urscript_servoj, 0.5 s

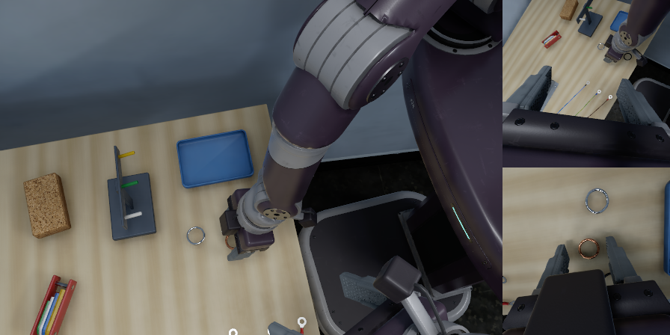R joints -27 38 71 62 49 -13 -21, 416 -47 34, 34 -1 -94, -4 -100 0, 56. L joints 15 -11 29 139 93 36 3, 351 129 361, 48 -49 -73, -88 -32 -36, 94. Torso joints 822. Camera 425 156 887, -8 -36 -93, -97 25 -1
servoj([-0.4748, 0.6649, 1.2331, 1.0836, 0.8608, -0.2212, -0.3588]) # right
rq_move(103) # right
servoj([0.2536, -0.1847, 0.5022, 2.4302, 1.6288, 0.6314, 0.0440]) # left
rq_move(0) # left
set_torso([0.822])

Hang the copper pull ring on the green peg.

servoj([-0.4593, 0.7642, 1.2049, 1.0106, 0.8476, -0.2171, -0.3613]) # right
rq_move(119) # right
servoj([0.2531, -0.1824, 0.5022, 2.4282, 1.6283, 0.6315, 0.0447]) # left
